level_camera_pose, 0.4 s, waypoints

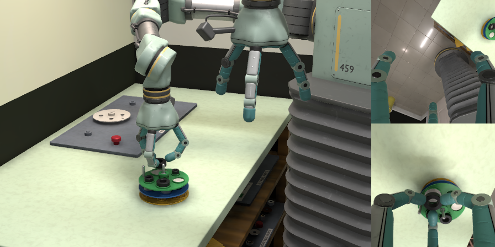R -67 565 1288, 0 100 0, 69 0 -72, 28, tips 0 -23 132, 19 11 132, -19 10 133. L 115 308 963, 0 100 0, -70 0 72, 142, tips 0 82 147, 71 -41 147, -71 -41 147. Base. Camera 1430, 0 34 94, 100 1 0
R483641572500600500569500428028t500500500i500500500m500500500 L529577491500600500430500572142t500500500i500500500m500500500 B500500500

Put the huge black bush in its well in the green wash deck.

R483643572500600500569500428014t500504498i495497497m505497497
